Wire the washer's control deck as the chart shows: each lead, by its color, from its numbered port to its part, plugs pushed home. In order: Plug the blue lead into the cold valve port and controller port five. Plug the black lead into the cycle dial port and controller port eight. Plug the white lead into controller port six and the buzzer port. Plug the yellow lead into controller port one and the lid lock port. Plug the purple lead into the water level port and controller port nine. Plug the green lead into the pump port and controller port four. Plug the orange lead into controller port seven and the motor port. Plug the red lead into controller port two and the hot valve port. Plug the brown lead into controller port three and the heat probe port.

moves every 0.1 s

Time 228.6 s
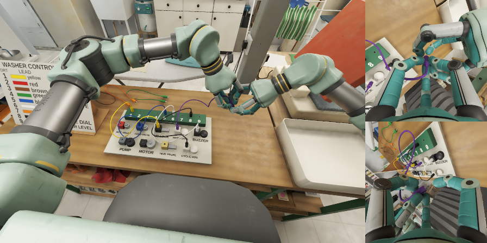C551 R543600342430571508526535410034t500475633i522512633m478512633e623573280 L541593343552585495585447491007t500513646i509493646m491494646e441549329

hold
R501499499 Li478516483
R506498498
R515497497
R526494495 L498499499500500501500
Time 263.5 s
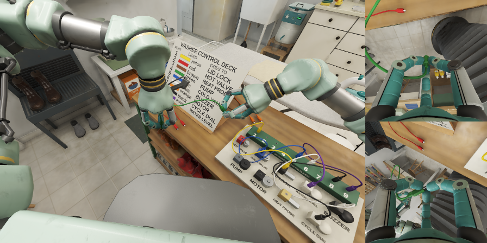C551 R535599335430571508525535410010t500485632i509505630m488507632e622575280 L481592319500600500589500455006t500513646i510493645m493495645e412523318

hold
L500500499
hold
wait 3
B500500496
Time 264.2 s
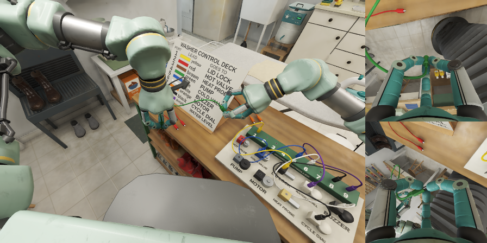C551 R535599335430571508525535410010t500485632i509505630m488507632e622575280 L481593319500600500589500455006t500513646i510493645m493495645e412523318

B500500487
R500499499 B500500475
B500500462
B501499450
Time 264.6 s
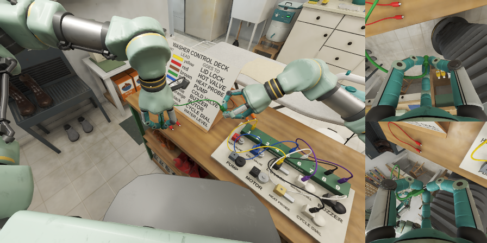C551 R536599336430571508525535410010t500485632i509505630m488507632e623575280 L482593319500600500589500455006t500513646i510493645m493495645e412523318

B501499439
B501499430
B500499424
B500499420
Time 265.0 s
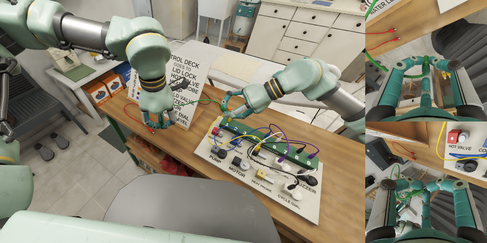C551 R536599335430571508525535410010t500485632i509505630m488507632e622575280 L482593319500600500589500455006t500513646i510493645m493495645e412523318

B500499418
B501499417
B501499420
B501499425
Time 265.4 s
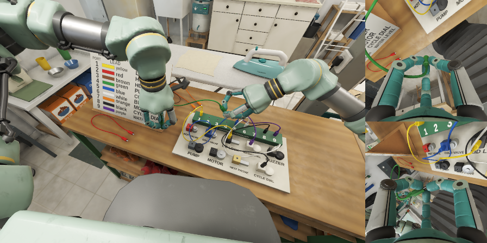C551 R535599336430571508525535410010t500485632i509505630m488507632e622575280 L481592319500600500589500455006t500513646i510493645m493495645e412523319

B500499432
B500500441
B500500452
B500500464
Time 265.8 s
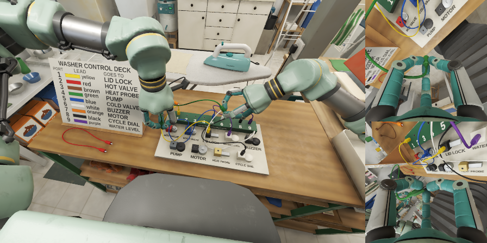C551 R535599335430571508525535410010t500485632i509505630m488507632e622575280 L481592319500600500589500455006t500513646i510493645m493495645e412523319

B500499476
hold
hold
hold
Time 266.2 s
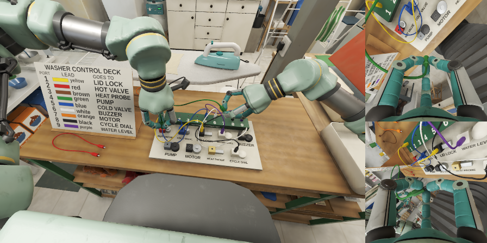C551 R535599336430571508525535410010t500485632i509505630m488507632e622575280 L481593319500600500589500455006t500513646i510493645m493495645e412523318

hold
hold
hold
hold
hold
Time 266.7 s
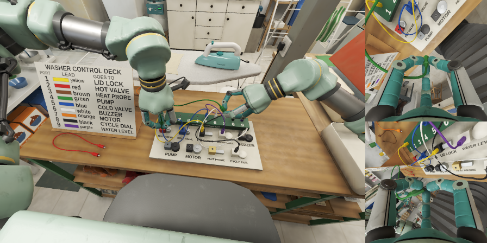C551 R535599336430571508525535410010t500485632i509505630m488507632e622575280 L481593319500600500589500455006t500513646i510493645m493495645e412523318

Rm501497499
hold
hold
hold
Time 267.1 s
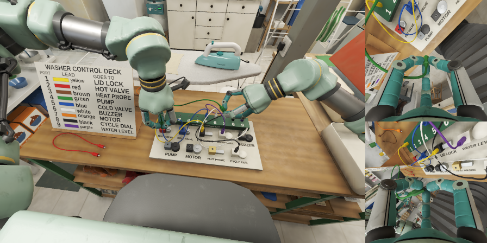C551 R535599336430571508525535410010t500485632i509505630m488507632e622575280 L481593319500600500589500455006t500513646i510493645m493495645e412523318

L500506501
L500516504
L500532508500500499500
L500544511
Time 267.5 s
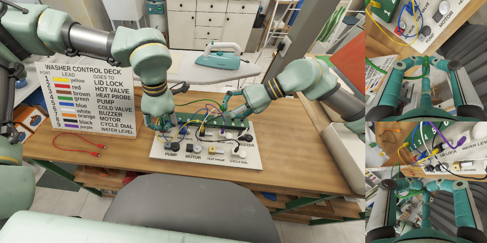C551 R535599336430571508525535410010t500485632i509505630m488507632e622575280 L482599321500600500589500455006t500513646i510493645m493495645e412526320

L500554513501500499500
L500556513501500499500
L500552511
L500545507
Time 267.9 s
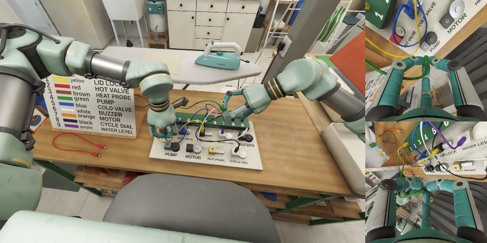C551 R535599335430571508525535410010t500485632i509505630m488507632e622575280 L482618325501600500589499455006t500513646i510493645m493495645e413539323

L500536503501501499500
L500529500
L500523499
L499519499
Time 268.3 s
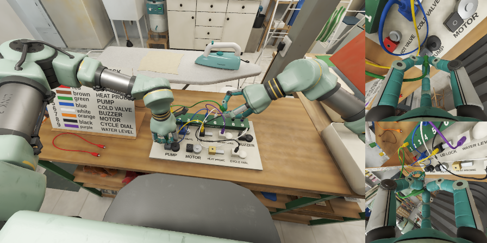C551 R535599335430571508525535410010t500485632i509505630m488507632e622575280 L482628326502600501589499455006t500513646i510493645m493495645e414546324

L499516499
L499513499
L500511499
L500511499
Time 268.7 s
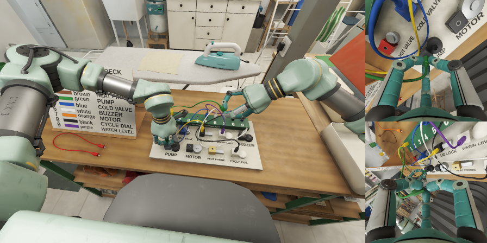C551 R536599336430571508525535410010t500485632i509505630m488507632e622575281 L482631326502600501589499455006t500513646i510493645m493495645e415549325

hold
hold
L499505499
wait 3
Lt500479487i474516480m525515479
L499504499t500490494i487509491m512508491
L499503499t500504500i502500500m495498500
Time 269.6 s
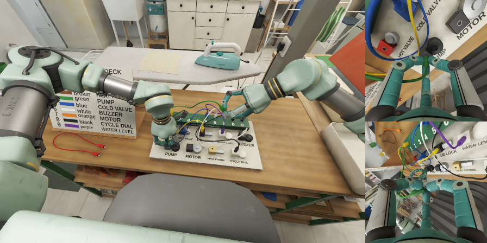C551 R536599336430571508525535410010t500485632i509505630m488507632e622575281 L482632326502600501589499455007t500513645i510493645m492495645e415550325

L499502499t500509501i508496502m489495502
Lt500509501i509496502m488494502
Lt500506501i508497502m491495502
L500496498t500502501i503499501m497498501
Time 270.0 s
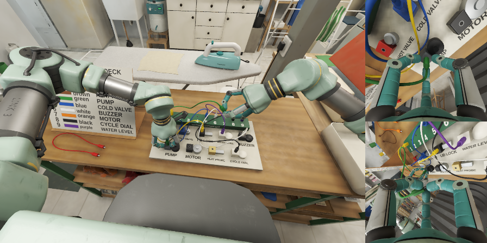C551 R535599335430571508525535410010t500485632i509505630m488507632e622575280 L482633326502600501589499455027t500522646i519489647m481489646e415550324

L500494498
L500487499t500499500i499500500m501500500
L499479499t500503500i502498500m498499500
L500466500
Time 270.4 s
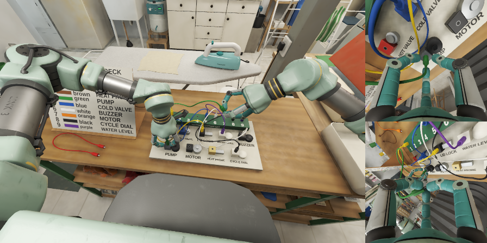C551 R535599336430571508525535410010t500485632i509505630m488507632e622575280 L482630326502600501589499455029t500523647i519489647m480489647e414548324

L501456500500499499500
L508446502499497494500
L517441504498495489500
L531441509496491480500
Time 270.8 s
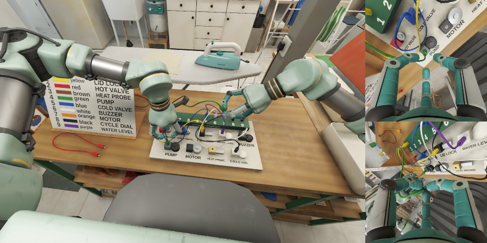C551 R535599335430571508525535410010t500485632i509505630m488507632e622575280 L485614327507600500590494457034t500525647i521487647m479488647e412540322

L543444513494488474500
L551448517491486468500
L554450518490485466500
L554452518488486466500
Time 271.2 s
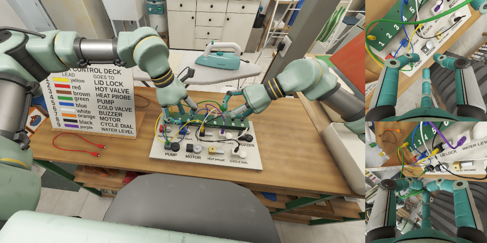C551 R535599336430571508525535410010t500485632i509505630m488507632e622575280 L502596332539592495588461472034t500525647i521487647m478488647e409542322

L551455516488487468500
L541464513490490474500
L530474509492493481500
L516485504496496489500
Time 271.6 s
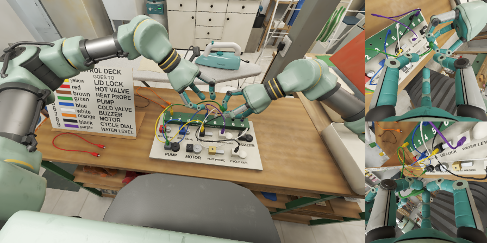C551 R535599335430571508525535410010t500485632i509505630m488507632e622575280 L517582337567574492573433489034t500525647i521487647m478488647e411550323

L507492501
hold
hold
hold
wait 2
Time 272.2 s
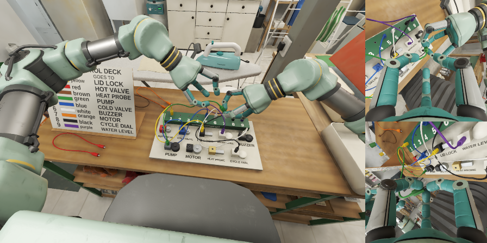C551 R535599335430571508525535410010t500485632i509505630m488507632e622575280 L519580337570571492570429492034t500525647i521487647m478488647e412552323

L506497498500500501500
L514496497500500503500
L526496496500501505500
L532499495500501506500
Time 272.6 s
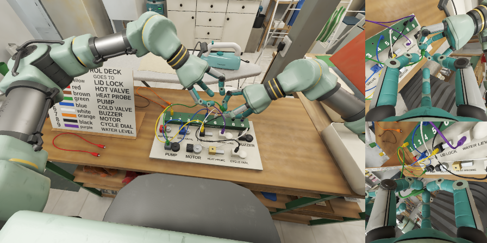C551 R536599335430571508525535410010t500485632i509505630m488507632e623575280 L525580337567573491573432491034t500525647i521487647m478488647e416550325

L530506495500500506500
L522514496
L508520497
L497523499t500499499i499501499m501500499
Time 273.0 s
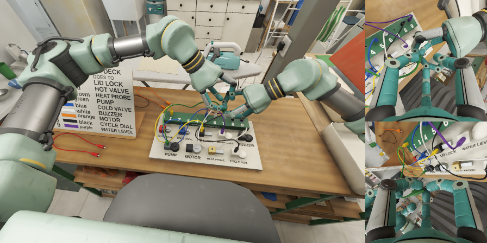C551 R535599335430571508525535410010t500485632i509505630m488507632e622575280 L531585336564576491576436492034t500525647i521487647m479488647e425549327

L493521499t500495498i494504497m506503497
L495518499t500496500i496502500m503502500
L501514498t500497501i497502501m503502501
L504510498t500497501i498501501m502501501
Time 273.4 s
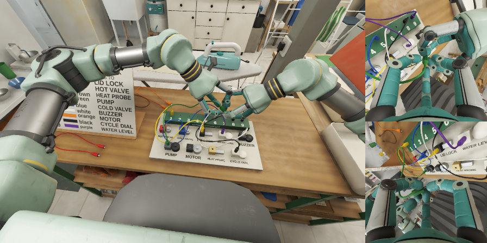C551 R535599335430571508525535410010t500485632i509505630m488507632e622575280 L531591336564576491576435492025t500521647i517490647m482490647e424553327

L505506498t500495500i496503500m504502500
Lt500495500i495503500m504502500
Lt500495500m504502500
Lt500495500i495503500m504502500
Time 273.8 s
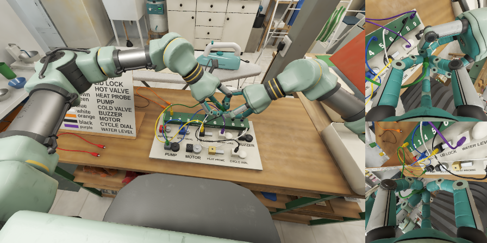C551 R535599335430571508525535410010t500485632i509505630m488507632e622575280 L532593336564576492576435492014t500515647i513492647m487492647e425554327

Lt500495500i495503500m504502500
Lt500495500i499501499m504503500
Lt500495498i493505496m505503497
Lt500486492i480512487m518510488
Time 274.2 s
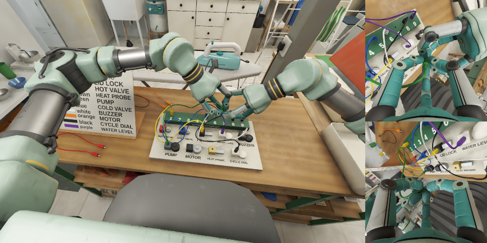C551 R535599335430571508525535410010t500485632i509505630m488507632e622575280 L532592336564576492576435492009t500512647i512493647m489493647e425554327

Lt500481488i474515482m523514483
Lt500482489m522513484
Li476515483
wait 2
Rt500501500m501498499
Rt500499500m501500500
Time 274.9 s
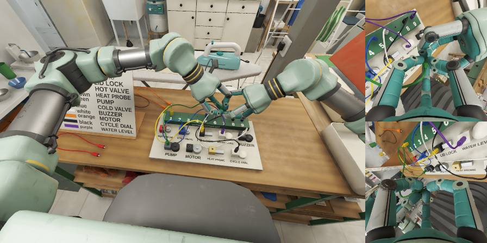C551 R535599335430571508525535410011t500485632i509505630m487508633e622575280 L532593336564576492576435492007t500511646i511493647m490494646e425554327

Rt500498500i501501500m499501500
Rt500497500i503502500m497501500
Rt500496500i504502500m496502500
Rt500491501i509505501m492504500
Rt500493500i510506502
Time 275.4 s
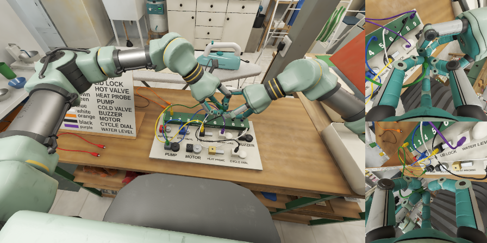C551 R535599335430571508525535410021t500479632i513507630m483510633e622575280 L532592336564576492576435492007t500511646i511493647m490494646e425554327

hold
Rt500499500
Ri502501501m499500500
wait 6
R501499499
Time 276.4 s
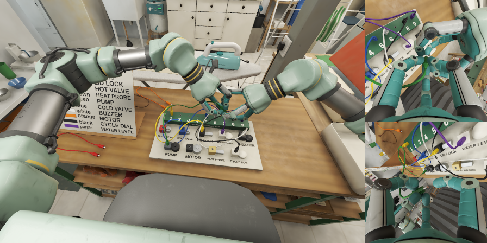C551 R535599335430571508525535410033t500475633i521512633m478513633e622575280 L532592336564576492576435492007t500511646i511493647m490494646e425554327

R503498498
R511498497 L499499499
R520496496 L499499500501501501500
R532494495 L497502504503503504500
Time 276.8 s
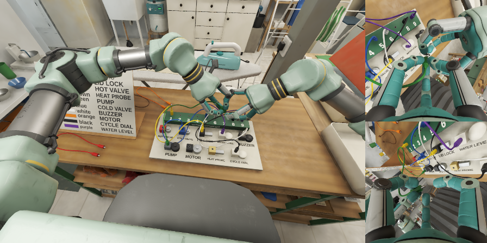C551 R539599335430571508525535410033t500475633i521512633m478513633e624574278 L532593336564576492576435491007t500511646i511493647m489494646e425554327

R543490494500500499500 L494505510506507508500
R552489492499500494500 L489510520511513514500
R558491492499500487500 L484515531515519520500
R557497492498500478500 L480519539517525526500
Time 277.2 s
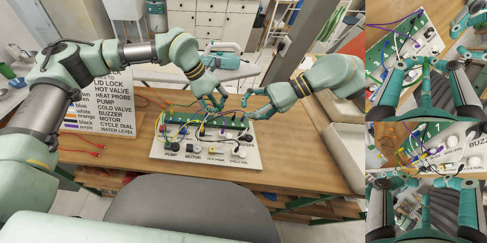C551 R555596333434575508527533410033t500475633i521512633m478512633e630569271 L529596342552585493582448475007t500511646i511493647m489494646e430549328

R553504492496500470500 L478521542517528529500t500481488i473515480m525513481
R544507494496500469500 L478522542515529530500t500478486i471517476m528515478
R533507495496500473500 L478522541512529529500t500476484i468518473m530517475
R521505497498500481500 L481524535508526525500
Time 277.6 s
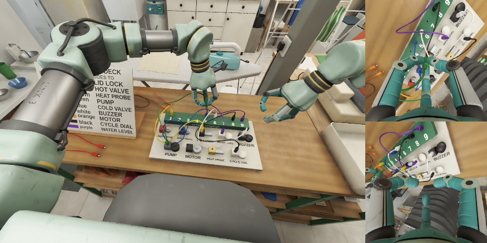C551 R572599331461592504535519408033t500475633i521512633m478512633e632559270 L521605357519598497580483442007t500510646i510493647m490493646e445539329

L485526527506520519500
L490529516504513513500
L494531508t500479487i471517477m528515479
L497528502501503503500t500484490i476514483m522512484
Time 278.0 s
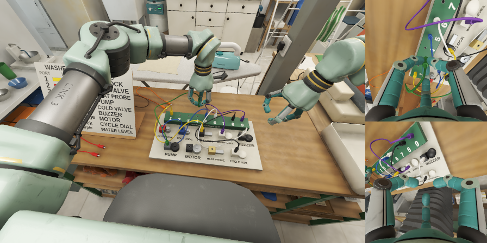C551 R575600331469595504537515408033t500475633i521512633m478512633e631557271 L516614364500600500569500428007t500510646i510493647m490493646e456540328

L498522499
L499513499
L498506498t500483490m522513485
L499501499
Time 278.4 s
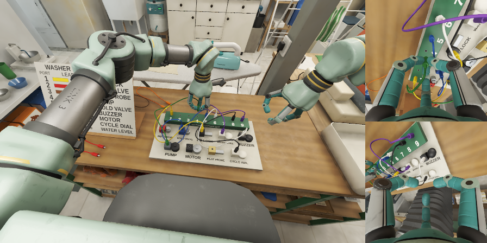C551 R575600331469595504537515408033t500475633i521512633m478512633e631557271 L516621364500600500568500427007t500511646i510493647m490494646e457544328

hold
hold
hold
hold
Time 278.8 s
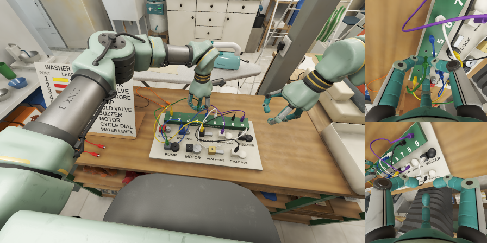C551 R575600331469595504537515408033t500475633i521512633m478512633e631557271 L516621364500600500568500427007t500511646i510493647m489494646e457545328

hold
L499502498
L499505498501500501500
L500511498
L500516498502500501500
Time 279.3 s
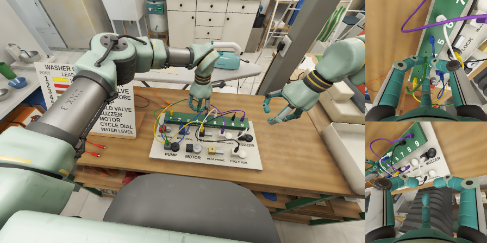C551 R575600331469595504537515408033t500475633i521512633m478512633e631557271 L516623364499600501568501427007t500511646i510493647m489494646e458545328

L500518498
L499518498
L499515498
L499514498
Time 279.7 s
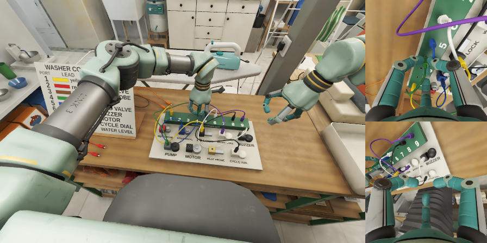C551 R575600331469595504537515408033t500475633i521512633m478512633e631557271 L516629364499600502568502427007t500511646i510493647m489494646e459549328

L499512499
L499511499
L499511498500500501500t500480488i474516480m525514482
L499511498t500478486i471518477m527516479
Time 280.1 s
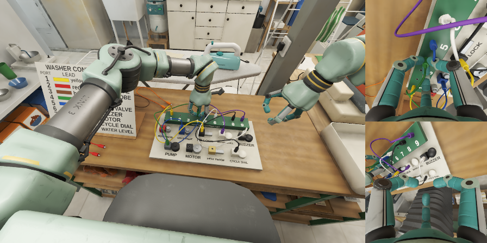C551 R575600331469595504537515408033t500475633i521512633m478512633e632557272 L517631365498600502568503427007t500511646i510493646m490494646e459551329

Lt500476484i469519473m530517475
R499499500 Li469519474
hold
hold
R499495499499500496500 Lt500477485i470518475m529517477
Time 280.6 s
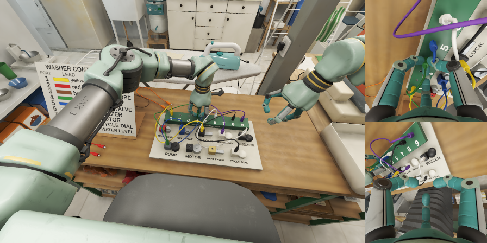C551 R575600331469595504537515408033t500475633i521512633m478512633e632557272 L517632365498600502568503427007t500510645i510494646m490494645e460552329

R499491500499500491500 L499504499t500485491i479513484m520512485
R497485500498500483500 L499503499t500501498i496503495m504503496
R496480500498500478500 Lt500510501i507496500m493496501
R496480500498500478500 L499502498t500511502i509495501m492495502
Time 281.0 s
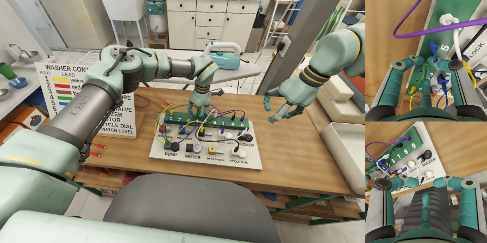C551 R575596331484599502539508408033t500475633i521512633m478512633e628551277 L516633365498600502568503427011t500514645i511493645m487493645e460552329

R497483499498500483500 Lt500511502i510495502m492495502
R498489498499500489500 L499496498t500507501i505498501m496497501
L500494498i501500500m499499500
L500488498
